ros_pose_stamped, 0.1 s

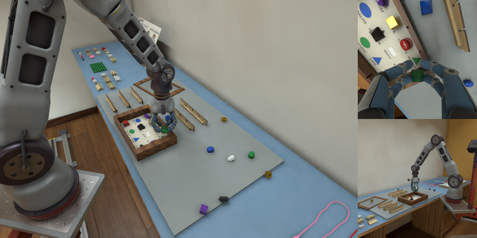R 655 -276 850, 0 0 -100, 31 -95 0, 14, tips 18 -16 146, 18 14 145, -18 20 147, -18 -20 147. Base. Camera 53 -458 1402, 76 15 -63, 19 -98 0
pose: {position: {x: 0.6554, y: -0.2756, z: 0.8505}, orientation: {x: -0.988, y: -0.156, z: -0.001, w: 0.000}}
gripper: {position: 0.0139}
thumb: {thumb_x: 0.0184, thumb_y: -0.0156, thumb_z: 0.1457}
index: {index_x: 0.0184, index_y: 0.0142, index_z: 0.1449}
middle: {middle_x: -0.0184, middle_y: 0.0205, middle_z: 0.1465}
ring: {ring_x: -0.0184, ring_y: -0.0197, ring_z: 0.1466}
base: {forward: 0.0000, left: 0.0000, turn_left: 0.000}

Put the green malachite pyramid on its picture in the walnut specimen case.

pose: {position: {x: 0.6494, y: -0.2518, z: 0.8415}, orientation: {x: -0.953, y: -0.304, z: 0.003, w: 0.003}}
gripper: {position: 0.0135}
thumb: {thumb_x: 0.0184, thumb_y: -0.0164, thumb_z: 0.1457}
index: {index_x: 0.0184, index_y: 0.0148, index_z: 0.1451}
middle: {middle_x: -0.0184, middle_y: 0.0146, middle_z: 0.1448}
ring: {ring_x: -0.0184, ring_y: -0.0139, ring_z: 0.1449}
base: {forward: -0.0002, left: 0.0001, turn_left: 0.000}
